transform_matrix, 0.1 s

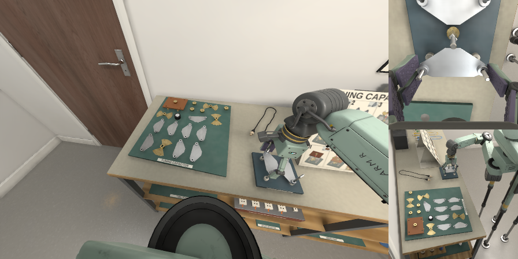R 500 -223 73, -1 0 -100, -100 2 1, 96. Base. Camera 234 12 494, 67 10 -74, 15 -99 0
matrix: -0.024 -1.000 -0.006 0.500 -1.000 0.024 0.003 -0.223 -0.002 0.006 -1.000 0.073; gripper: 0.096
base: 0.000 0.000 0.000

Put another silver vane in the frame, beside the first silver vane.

matrix: -0.024 -1.000 -0.005 0.500 -1.000 0.024 0.002 -0.223 -0.002 0.005 -1.000 0.051; gripper: 0.088
